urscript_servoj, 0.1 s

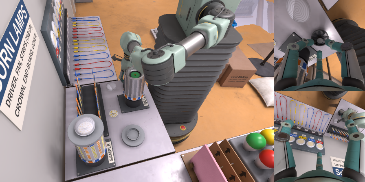R joints 128 4 -102 54 -103 133 92, 522 -22 1239, 0 0 -100, 0 100 0, 142, tips 0 -82 147, 71 41 147, -71 41 147. L joints 85 43 -106 123 -131 90 -34, 394 185 819, 0 0 -100, 1 -100 0, 36, tips 0 26 147, 22 -13 147, -23 -13 146. Torso joints 342. Base. Camera 450 822 1449, -11 -66 -75, -99 9 7
servoj([2.2367, 0.0726, -1.7740, 0.9506, -1.8004, 2.3250, 1.6083]) # right
rq_move(0) # right
set_thumb([0.000, -0.082, 0.147]) # right
set_index([0.071, 0.041, 0.147]) # right
set_middle([-0.071, 0.041, 0.147]) # right
servoj([1.4834, 0.7547, -1.8506, 2.1485, -2.2853, 1.5781, -0.5909]) # left
rq_move(191) # left
set_thumb([0.000, 0.026, 0.147]) # left
set_index([0.022, -0.013, 0.147]) # left
set_middle([-0.023, -0.013, 0.146]) # left
set_torso([0.342])
set_base([0.000, 0.000, 0.0000])

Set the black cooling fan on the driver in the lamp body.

servoj([1.4779, 0.7519, -1.8519, 2.1442, -2.2889, 1.5745, -0.5900]) # left
rq_move(190) # left
set_middle([-0.023, -0.013, 0.147]) # left
